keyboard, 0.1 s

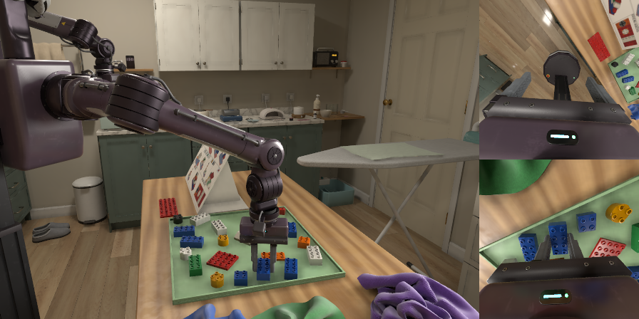R 54 461 691, 0 100 0, -99 0 10, 30. L -487 128 1209, 0 100 0, 87 0 -49, 110. Base. Camera 497, 0 27 96, 100 1 0

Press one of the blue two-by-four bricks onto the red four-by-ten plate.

R> a9 r7 w11 q1 x9
